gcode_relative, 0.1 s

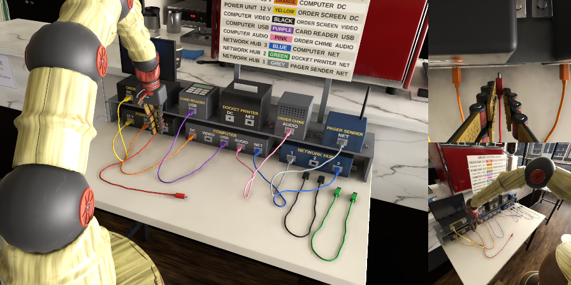R 606 519 54, 17 7 -98, 40 -92 1, 11. Base. Camera -83 -434 682, 62 60 -51, 71 -70 3

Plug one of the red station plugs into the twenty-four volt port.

G91 G1 X0.4 Y-0.5 Z-1.5 A0.3 B0.3 C0.1 S0.3
